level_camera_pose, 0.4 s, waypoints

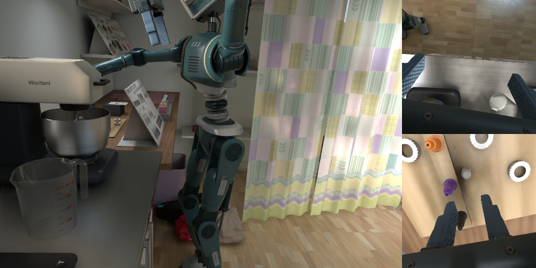R -563 373 1475, 0 100 0, 100 0 5, 32. L -102 -5 769, 32 95 -3, -8 0 -100, 110. Base. Camera 1321, 1 30 96, 100 -5 0
R359593619500600500600500505032 L474499442532595497492500400110 B500500500

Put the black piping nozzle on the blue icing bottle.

R353597604500600500600500505032
